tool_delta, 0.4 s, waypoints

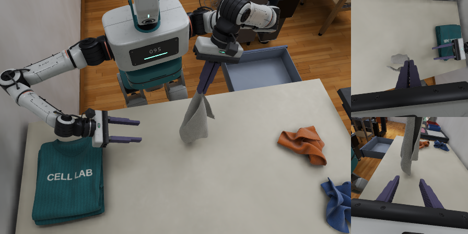R -165 876 390, 86 50 14, 16 0 -99, 61. L 73 662 442, -26 92 -30, -94 -31 -12, 3. Base. Camera 1871, -2 89 46, 100 2 0

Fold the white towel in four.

R500500500500500500500 L500501499499500498497
